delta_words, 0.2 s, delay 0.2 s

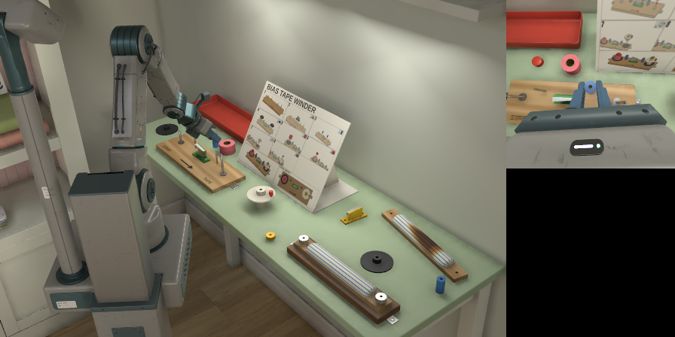R -197 1018 1858, 46 78 42, 67 0 -74, 21. Base. Camera 1141, -3 53 85, 100 6 0

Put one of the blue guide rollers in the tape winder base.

R left 2 down 18 near 2 tipaway 0 close 9 B500500500
